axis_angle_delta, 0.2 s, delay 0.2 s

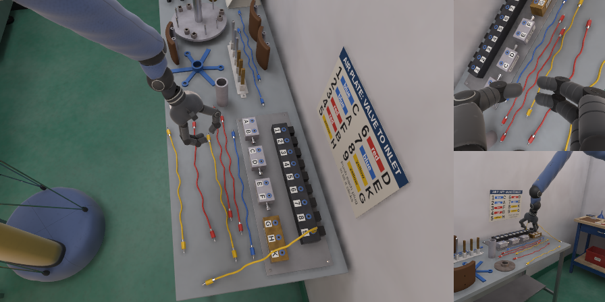R 235 -982 190, -17 -50 -85, -64 71 -29, 20, tips 0 -22 158, 15 21 160, -15 21 160. Base. Camera -267 -1114 1041, 47 6 -88, 11 -99 -1

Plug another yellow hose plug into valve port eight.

position: 6.4 7.8 -0.6; rotation: 0.74 -0.45 -0.50 12.1; gripper: 2.1; thumb: 0.0 0.0 0.0; index: 0.0 0.0 0.0; middle: 0.0 0.0 0.0
base: 0.0 0.0 0.0
